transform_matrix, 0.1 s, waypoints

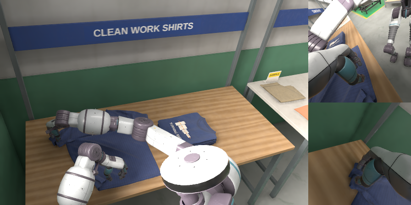R 1053 -111 49, -1 0 -100, 96 -26 -1, 30, tips 21 33 153, 30 83 155, 6 83 155. L 554 -55 87, 0 0 -100, 62 78 0, 35, tips 22 -30 153, 30 -86 155, 6 -85 155. Base. Camera 49 607 1262, 34 -70 -62, -87 -49 8
right matrix: 0.264 0.964 -0.010 1.053 0.964 -0.265 -0.003 -0.111 -0.006 -0.008 -1.000 0.049; gripper: 0.030; thumb: 0.021 0.033 0.153; index: 0.030 0.083 0.155; middle: 0.006 0.083 0.155
left matrix: -0.784 0.621 0.002 0.554 0.621 0.784 0.003 -0.055 0.000 0.003 -1.000 0.087; gripper: 0.035; thumb: 0.022 -0.030 0.153; index: 0.030 -0.086 0.155; middle: 0.006 -0.085 0.155
base: 0.000 0.000 0.000

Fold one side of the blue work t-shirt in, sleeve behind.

right matrix: 0.231 0.973 -0.010 1.054 0.973 -0.231 -0.004 -0.111 -0.006 -0.008 -1.000 0.052; middle: 0.006 0.084 0.155
left matrix: -0.790 0.614 0.002 0.557 0.614 0.790 -0.005 -0.054 -0.005 -0.003 -1.000 0.087; gripper: 0.031; thumb: 0.022 -0.033 0.153; index: 0.030 -0.083 0.155; middle: 0.006 -0.082 0.155
